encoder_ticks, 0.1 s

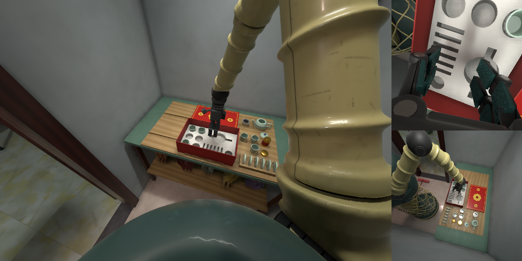R joints 142 4 -4 117 8 -36 -70, 614 -254 172, -18 10 -98, 83 -52 -21, 59. Torso joints 644. Base. Head -14 47. Camera 128 -20 733, 67 -17 -73, -25 -97 0
3662,2090,2001,3374,2135,1635,1250,59,644,0,0,2048,1886,2578

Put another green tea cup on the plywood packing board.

3648,2057,2047,3354,2157,1633,1289,59,644,0,0,2048,1887,2578
